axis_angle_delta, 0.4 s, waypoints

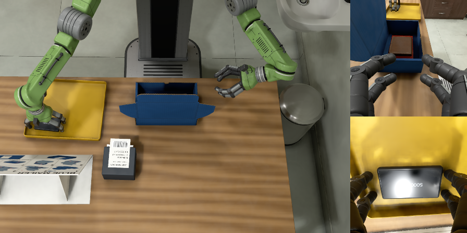R 591 -478 838, 0 0 -100, 11 99 0, 111, tips 18 -64 147, 18 64 147, -18 64 147, -18 -63 146. L 479 205 972, 0 -88 -47, -100 0 -1, 40, tips 18 28 146, 18 -28 147, -18 -28 147, -18 28 147. Base. Camera 1232 -40 2399, -40 4 -92, 2 100 4

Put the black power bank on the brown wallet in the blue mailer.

right position: -0.1 0.1 0.1; gripper: 11.2; thumb: 0.0 0.0 0.0; index: 0.0 0.0 0.0; middle: 0.0 0.0 0.0; ring: 0.0 0.0 0.0
left thumb: 0.0 0.0 0.0; index: 0.0 0.0 0.0; middle: 0.0 0.0 0.0; ring: 0.0 0.0 0.0
